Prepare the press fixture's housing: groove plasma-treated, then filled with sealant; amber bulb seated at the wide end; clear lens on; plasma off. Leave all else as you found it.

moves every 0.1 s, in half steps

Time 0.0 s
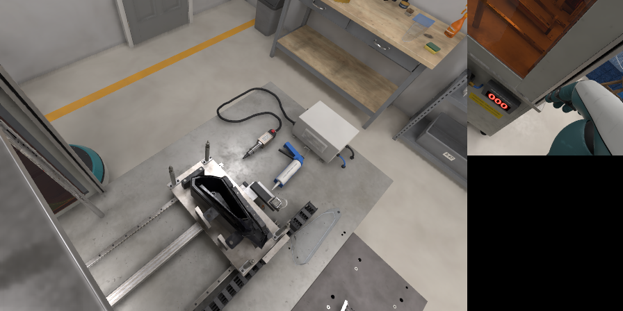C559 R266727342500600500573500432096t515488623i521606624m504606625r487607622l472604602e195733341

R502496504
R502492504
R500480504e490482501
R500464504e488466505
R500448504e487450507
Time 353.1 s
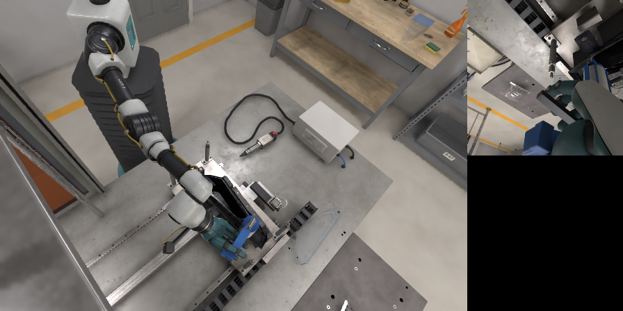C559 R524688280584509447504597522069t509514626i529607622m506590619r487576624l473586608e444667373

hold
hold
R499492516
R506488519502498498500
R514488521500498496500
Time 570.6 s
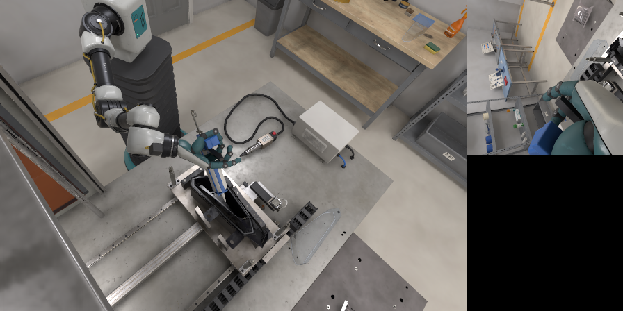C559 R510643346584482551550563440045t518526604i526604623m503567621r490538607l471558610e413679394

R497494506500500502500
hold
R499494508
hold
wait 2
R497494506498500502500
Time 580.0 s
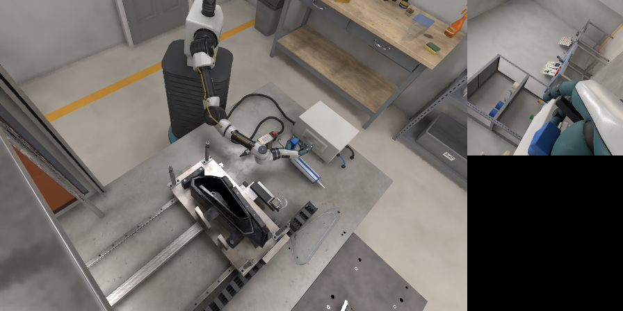C559 R614752427565481574573489433046t518525605i526604623m503567621r490538607l471557610e503749456

R477516508495496490500
R479516506495494490500
R479516506495494490500
R479514506495494491500
R479514508495496491500
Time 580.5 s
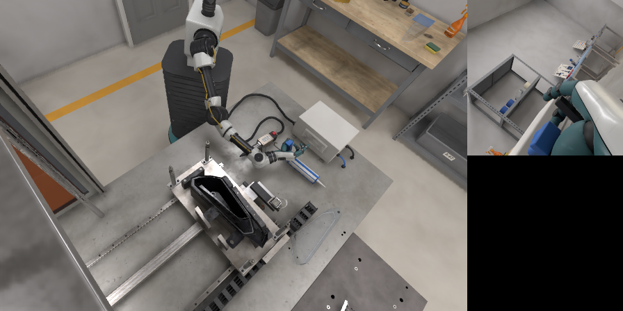C559 R609757428561480577574479436046t518525605i526604623m503567621r490538607l471557610e506749457

R485506507
hold
hold
hold
R494496501
R492496497
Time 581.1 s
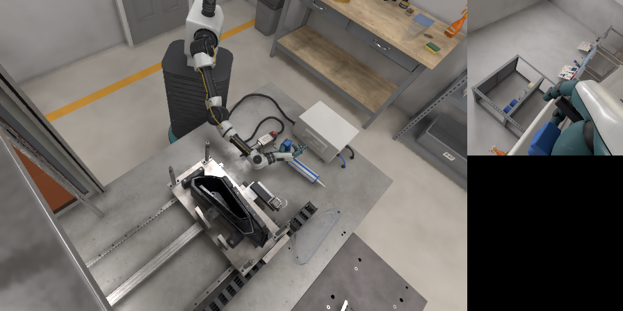C559 R608758429560480578574476437046t518525605i526604623m503567621r490538607l471557610e506749458

hold
R496496500
R498498502502500502500
hold
hold
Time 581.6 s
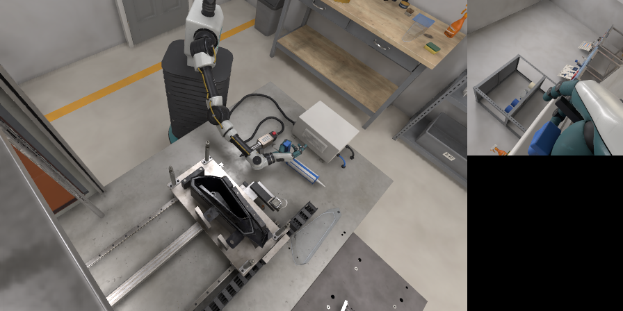C559 R608759428559479578574476437046t518525605i526604623m503567621r490538607l471557610e508749458

hold
R498496502t498492506i501512496m499509504r500499500l502500500
Rt498493508i499510497m500509504r500499500
Rt498496508i497507498m501508503l502500500
Rt498499506i497504498r501498498
Rt498502506i498504498l501498500
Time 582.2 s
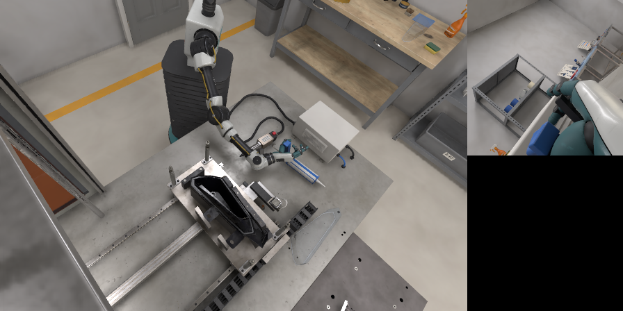C559 R608759428559479578574477437063t518518615i524615620m503576626r489541609l472560611e507749457

Rt498506506
Rt497506506
hold
Rt495494503
Rt495500502
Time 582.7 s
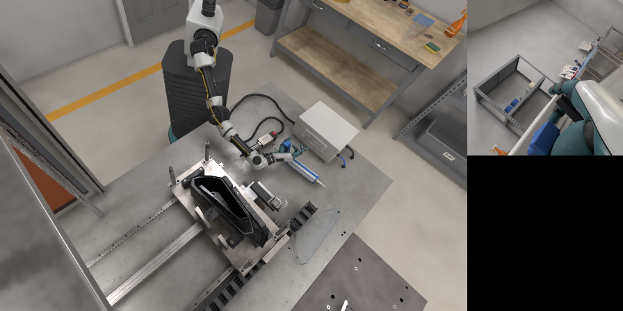C559 R608759428559479578574476437074t516509623i523618618m504577626r489541609l470561611e508749458

Rt496506501
Rt497511501
Rt497513502
Rt495494501m500510500r496510507l501513501
Rt495492500r497510507
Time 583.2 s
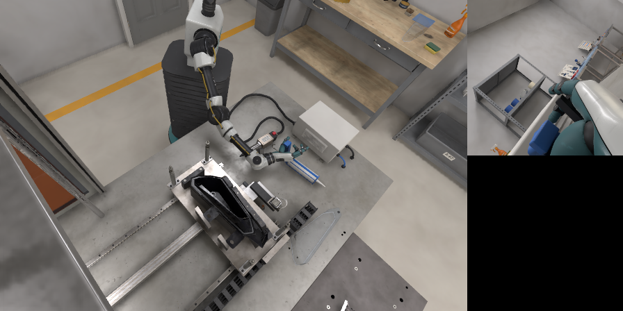C559 R608759428559479578574476438081t513503625i523618618m504579626r488544611l469565612e508749458

Rt494491499m500510500r498511506l502513500
Rt495490497m500507499r499512505l503513498
Rt495489496r498512505l503513498
R498496504500500498500t496487495r496512504l501510498
Rt499491496r496507501l501500500
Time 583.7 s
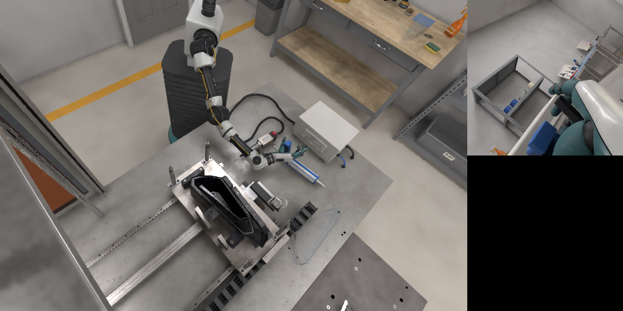C559 R608759428559479578574477437096t505482620i523618618m504591625r483565621l469587610e507749457

Rt502499500r500504500l500503499
Rt503505503r503502500
Rt503507503r503501501l501505499
R498496504t502506502l501505498
Rt502507502l500505498
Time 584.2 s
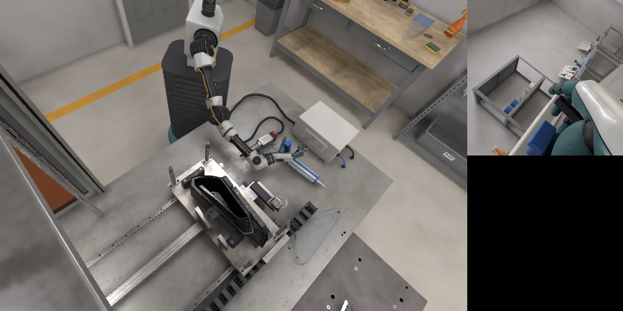C559 R608759428559478578574477437096t509488622i523618618m504591625r486568621l470590609e508749458

Rl500501499
Rt500500501i499500500r501500500l501497501
Rt499498500l502495501
R498492504t499497499l502496501
R498488504t500497498l501498500
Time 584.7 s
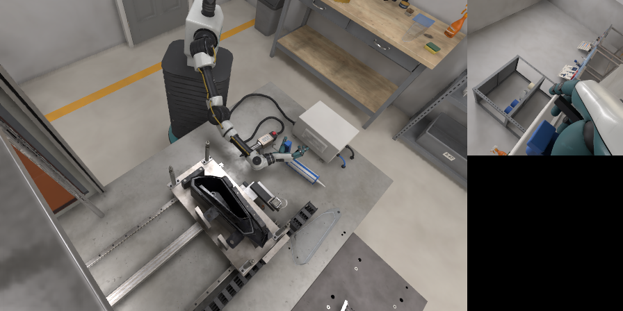C559 R608759428559478578574477437096t509488622i522618618m504591625r487568621l472586609e508749458

Rt500498499l500498500
Rt501503501l500498500
R498494504t501506502l501497500
Rt500502501
Rt500502501
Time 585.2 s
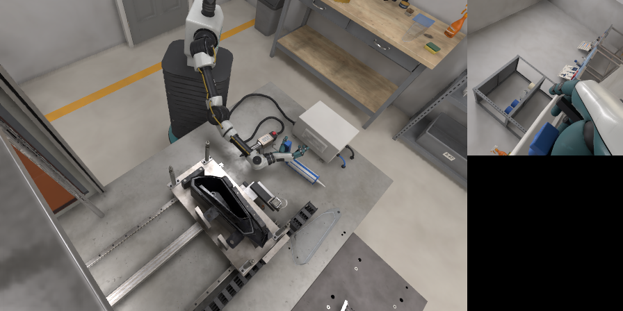C559 R608758428559478578574477437096t509490623i522618618m504591625r487567621l472583609e507749457

R498494504498500502500t507494499i499491504m500519498r498541499l498522492
R494496501495502506500t508491497i499492503m500520498r499537500l499520493
R492496499493502507500t508491496r502527498l502514494
R490498499493500509500r502513496l501509495
R492496501493500507500t499500499
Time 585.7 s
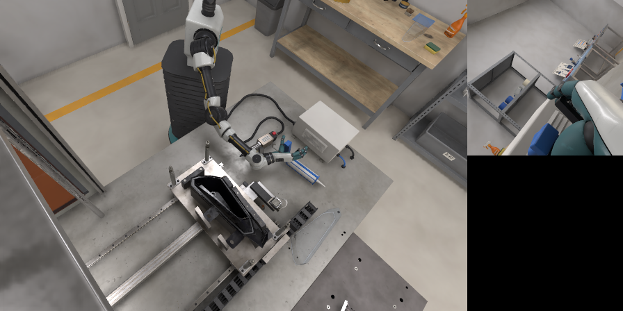C559 R607758427561484578575478437096t518480619i521610621m504611623r487606621l473604602e504749456

Rt499502501
Rt497503501l500502499
R498494504
hold
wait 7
R498496502
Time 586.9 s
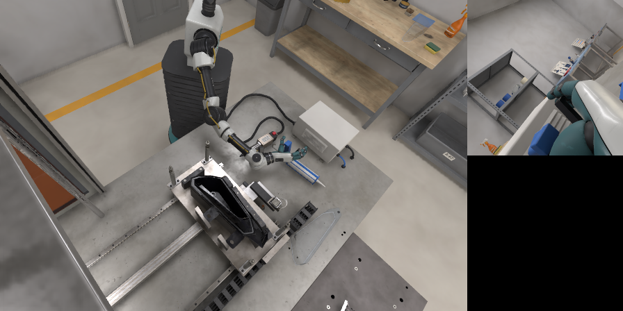C559 R607759427561486578575478438096t515483620i521610621m504611623r487611619l472609599e503749456

hold
hold
hold
R490494497493502513500
R485492493488504527500
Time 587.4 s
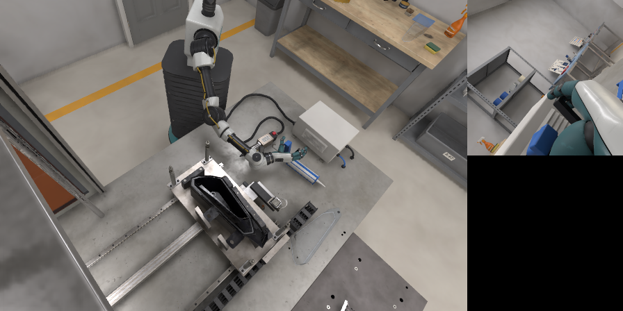C559 R607759427561488578575479438096t515483620i521610621m504611623r487611619l472609599e502748455

R479490488483506535500
R481490490483504533500
R487490493481504532500
R492492497479504534500
R494490499479504534500
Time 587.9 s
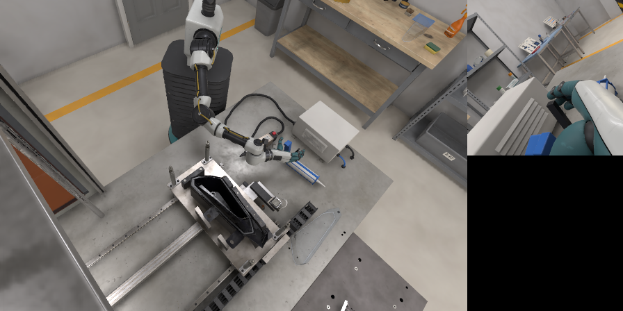C559 R603759424563520575577493437096t515483620i521610621m504611623r487611619l472609599e489742450

R494490499479502532500
R494490499477502530500
R496492500475502530500
R498490500473502528500
R498488500474502526500
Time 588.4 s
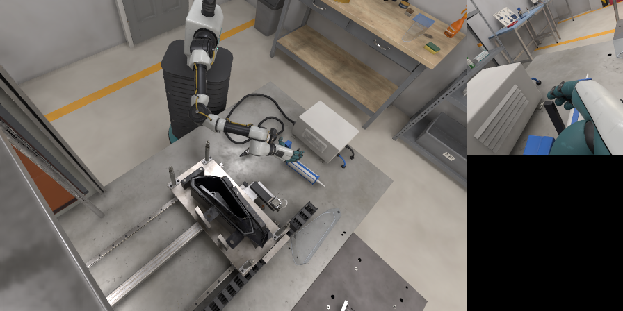C559 R602759423556549567577499436096t515483620i521610621m504611623r487611619l472609599e486738447

R500490502472500526500
R500490504470500525500
R500492504470500525500
R500490502472500524500
R500492502480500516500
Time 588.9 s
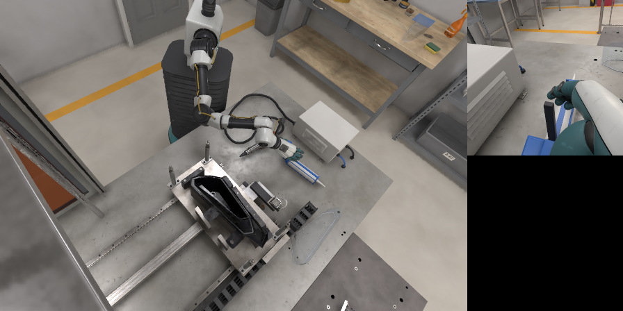C559 R602758422543573553577500436096t515483620i521610621m504611623r487611619l472609599e490740448

hold
hold
hold
R498500504500502498500t500503502i500497502m500495502r500495503l500493504
R500502504
R501504506500504496500t500504502i500496502m500495502r500495502l500495503
